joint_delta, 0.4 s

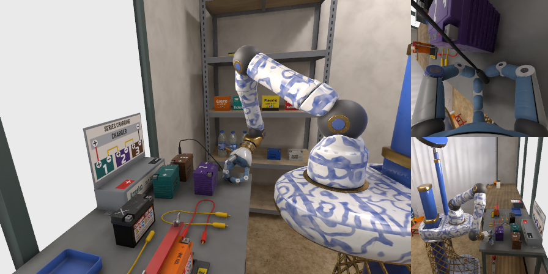R joints 35 53 -32 124 78 79 3, 354 -179 20, 55 58 -60, -42 -43 -80, 17, tips 0 -17 130, 17 10 132, -13 4 128. Torso joints 518. Base. Camera 392 566 393, 5 -97 -26, -100 -4 -4

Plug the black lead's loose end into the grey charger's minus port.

R515507508494498515479506t500498501i501500501m496505503
